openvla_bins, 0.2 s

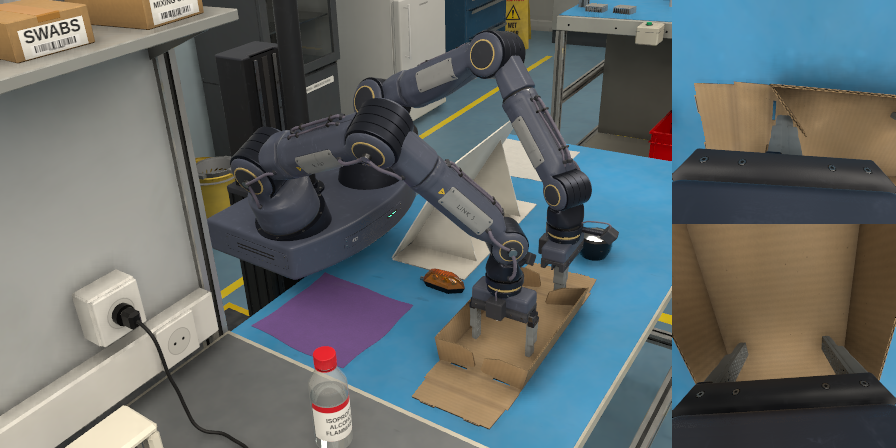R 323 225 1369, 8 88 47, 80 22 -56, 99. L 461 132 1454, 8 88 47, -59 42 -69, 0. Base. Camera 880, -8 -88 -47

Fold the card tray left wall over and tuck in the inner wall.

128 128 128 128 128 128 231 131 117 141 128 128 128 0 128 128 128
